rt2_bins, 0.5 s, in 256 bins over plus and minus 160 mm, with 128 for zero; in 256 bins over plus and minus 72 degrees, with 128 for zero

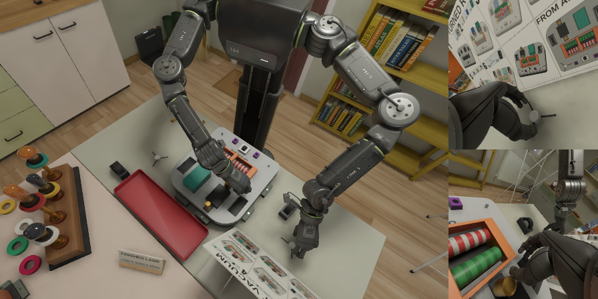R 486 155 85, 0 0 -100, -13 99 0, 28, tips 19 23 104, 21 65 106, 5 62 105, -9 34 55, -18 33 50. L 554 401 44, 0 0 -100, -95 -32 0, 40, tips 13 -13 104, 20 -65 105, 5 -66 105, -8 -34 55, -18 -32 50. Base. Camera 833 251 813, -52 -24 -82, -47 88 4

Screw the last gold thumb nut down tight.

0 130 110 127 128 128 128 146 126 126 128 127 126 127 128 128 128 128 128 128 128 128 128 128 128 128 128 128 128 128 128 128 128 128 128 128 128 128 128 128 128 128 128 128 128 128 128 128
